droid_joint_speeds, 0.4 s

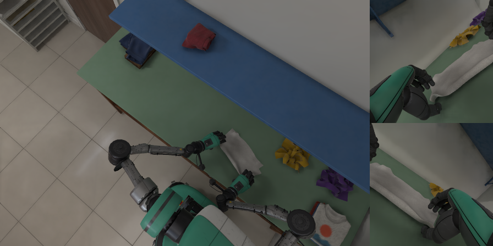R joints 113 11 -125 130 30 -110 138, 436 -27 32, 49 -11 -87, 85 -19 50, 41, tips 15 18 124, 21 75 125, 4 74 125, -13 75 122, -28 77 109. L joints 88 81 -103 131 -6 -24 85, 506 175 33, 43 -24 -87, -77 40 -49, 40, tips 15 -19 124, 21 -74 125, 4 -75 125, -13 -75 122, -27 -77 109. Torso joints 165. Base. Camera 218 193 1219, 21 17 -96, 60 -80 0

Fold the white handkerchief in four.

[0.01, 0.01, 0.02, 0.03, 0.01, 0.01, -0.01, 0.57, -0.001, -0.004, 0.000, 0.000, 0.002, 0.000, 0.000, 0.005, 0.000, 0.000, 0.004, 0.000, 0.000, 0.006, 0.000, 0.02, 0.03, -0.01, 0.04, 0.06, -0.03, -0.04, 0.57, 0.000, 0.003, 0.001, 0.000, -0.003, 0.000, 0.000, -0.004, 0.000, 0.000, -0.004, 0.000, 0.000, -0.004, 0.000, 0.000, 0.000, 0.000, 0.000]
